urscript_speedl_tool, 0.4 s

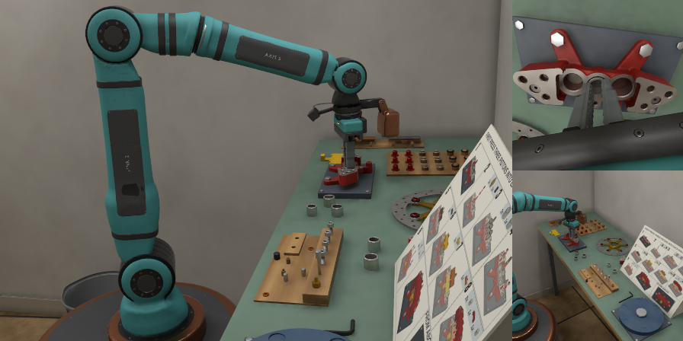R 201 448 1314, 0 100 0, -9 0 100, 12. Camera 505, -3 32 95, 100 9 0

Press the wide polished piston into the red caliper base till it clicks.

speedl(in_tool([-0.001, -0.001, -0.054, 0.00, 0.00, 0.00]), a=5)
rq_move(169)
